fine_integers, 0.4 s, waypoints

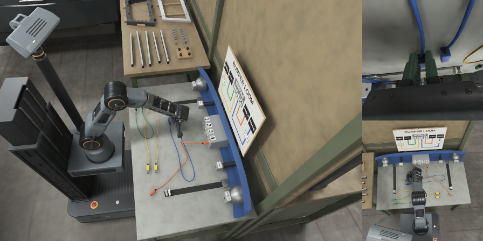R 501 114 25, -8 45 -89, -99 -16 1, 13. Base. Camera 401 -647 1092, 10 57 -81, 99 -13 3
50089,11448,2496,-21318,18101,5211,1270,0,0,0

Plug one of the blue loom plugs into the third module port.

51170,9515,8183,-20411,20593,2279,44,-2,0,3
